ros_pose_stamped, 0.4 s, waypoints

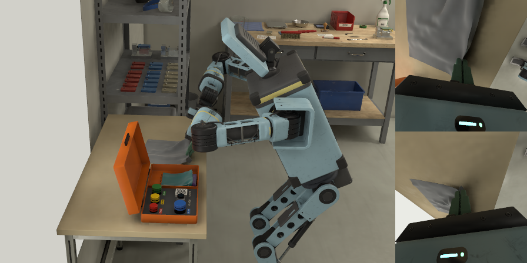R 446 -129 34, 38 31 -87, -91 -1 -41, 2. L 445 43 29, 43 -12 -90, -90 -1 -43, 2. Base. Camera 379 2057 1052, 1 -91 -41, -100 -3 3
right_pose: {position: {x: 0.4456, y: -0.1291, z: 0.0337}, orientation: {x: -0.711, y: 0.655, z: -0.036, w: 0.254}}
right_gripper: {position: 0.0015}
left_pose: {position: {x: 0.4450, y: 0.0433, z: 0.0288}, orientation: {x: -0.682, y: 0.695, z: -0.197, w: 0.113}}
left_gripper: {position: 0.0018}
base: {forward: 0.0000, left: 0.0000, turn_left: 0.000}

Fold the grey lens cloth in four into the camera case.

right_pose: {position: {x: 0.4459, y: -0.1292, z: 0.0356}, orientation: {x: -0.711, y: 0.660, z: -0.021, w: 0.240}}
right_gripper: {position: 0.0165}
left_pose: {position: {x: 0.4453, y: 0.0433, z: 0.0308}, orientation: {x: -0.687, y: 0.697, z: -0.182, w: 0.095}}
left_gripper: {position: 0.0118}
base: {forward: -0.0001, left: -0.0002, turn_left: 0.000}
